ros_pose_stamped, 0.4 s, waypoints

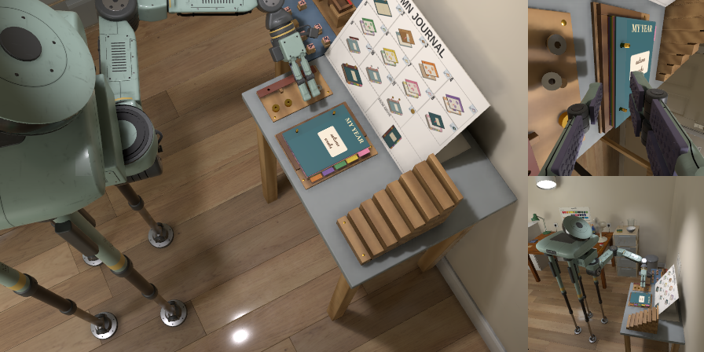R 656 166 853, 21 -77 -60, 15 -58 80, 30. Base. Camera 425 -567 2198, 5 37 -93, 98 -22 -3
pose: {position: {x: 0.6556, y: 0.1657, z: 0.8526}, orientation: {x: 0.886, y: 0.116, z: 0.061, w: 0.445}}
gripper: {position: 0.0300}
base: {forward: 0.0000, left: 0.0000, turn_left: 0.000}

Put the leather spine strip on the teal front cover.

pose: {position: {x: 0.6366, y: 0.2062, z: 0.8560}, orientation: {x: 0.973, y: 0.125, z: 0.025, w: 0.191}}
base: {forward: 0.0002, left: 0.0001, turn_left: 0.000}
